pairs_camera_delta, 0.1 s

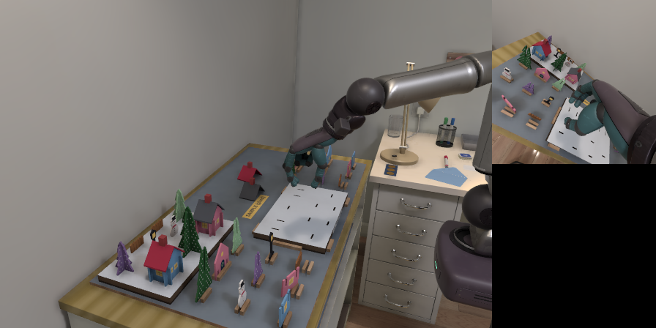R 137 40 925, 1 92 39, -93 -14 34, 30, tips 15 24 124, 24 70 125, 6 69 125, -10 40 66, -21 39 60. Base. Camera 631, 0 -92 -39

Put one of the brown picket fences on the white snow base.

position x=-8 y=+77 z=-2 rotation rx=-0.2 ry=-0.2 rz=+0.0 grip=-1 thumb thumb_x=+0 thumb_y=+0 thumb_z=+0 index index_x=+0 index_y=-1 index_z=+0 middle middle_x=+0 middle_y=-1 middle_z=+0 ring ring_x=+0 ring_y=+0 ring_z=+0 little little_x=+0 little_y=+0 little_z=+0
